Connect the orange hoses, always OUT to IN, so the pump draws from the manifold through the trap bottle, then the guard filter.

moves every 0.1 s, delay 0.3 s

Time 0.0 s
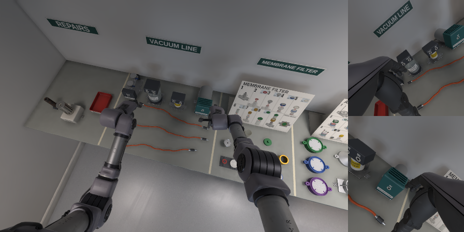C567 R556722343501600500524500597096t515488623i526605624m505606625r484606622l460602603e559617262 L449695334500600500476500403096t515512623i526395624m505394625r484394622l460398603e435651231

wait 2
Rr501490501l500498501
Rr504458494l505476507
Rr505437467l511447495
Rr504448447l512439467
Rr501477457l507461453
Rr500496478l502489465
Rr500499493l499502485
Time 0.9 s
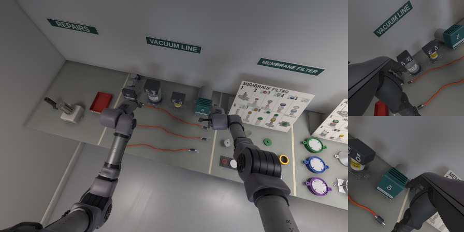C567 R556722343501600500524500597096t515488623i526605624m505606625r489551604l469562606e559617262 L449695334500600500476500403096t515512623i526395624m505394625r484394622l460398603e435651231

Rr500500495l500501494
hold
R502500501501501500500r500501498
R504500502502501500500
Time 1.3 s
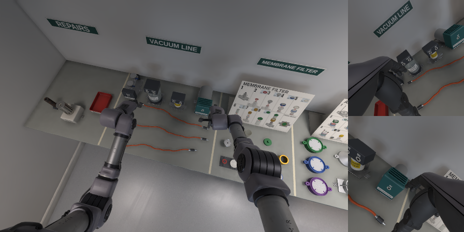C567 R556722343501600500524500597096t515488623i526605624m505606625r489539569l473538563e559617262 L449695334500600500476500403096t515512623i526395624m505394625r484394622l460398603e435651231

R507500503504502499500
R510500504505503499500
R511499506507503499500
R514498506508503499500
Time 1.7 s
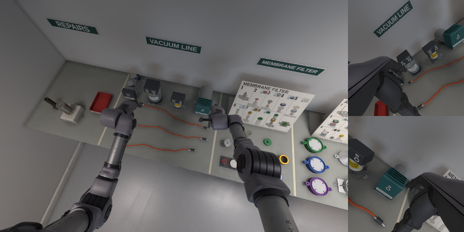C567 R557722344501600502526497597096t515488623i526605624m505606625r489540566l473538560e560618261 L449695334500600500476500403096t515512623i526395624m505394625r484394622l460398603e435651231

R516497507510503499500
R517496508511503500500e503509492
R516496507512503501500e503511490
R517495507513502501500e503511490
